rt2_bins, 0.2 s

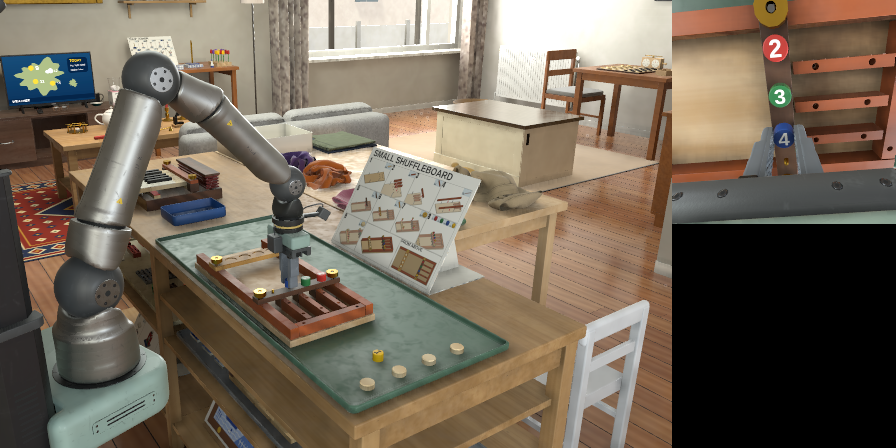R 466 -85 81, -1 0 -100, -29 -96 0, 21. Base. Camera -511 -1002 693, 73 59 -34, 63 -78 0

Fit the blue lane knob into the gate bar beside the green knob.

0 128 128 122 128 128 128 255 128 128 128
